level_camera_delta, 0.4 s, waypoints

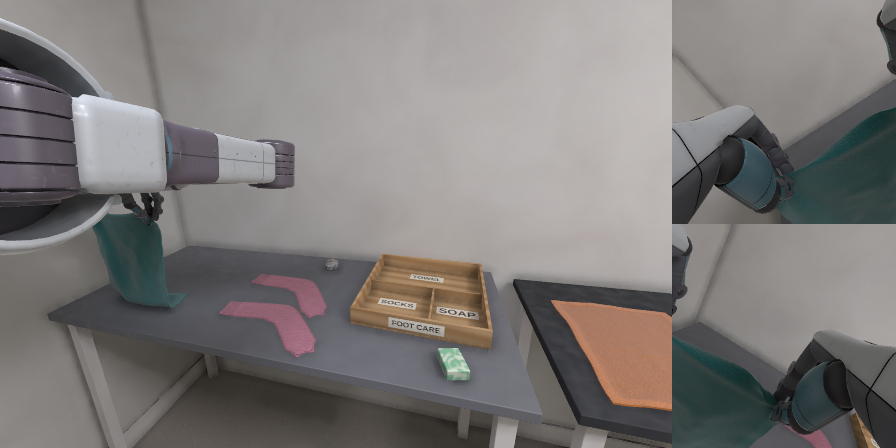R -570 223 897, 8 96 25, 29 -27 92, 0, tips 22 46 154, 30 66 156, 6 62 155. L -775 224 964, 8 96 25, -30 27 -92, 1, tips 22 -49 152, 29 -71 155, 6 -70 154. Base. Camera 558, -1 29 96, 100 4 0

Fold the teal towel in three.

R504509512500500500500t502522492i499484493m500493496 L503509512499500500499t501487495i500512496m500504498 B500500500
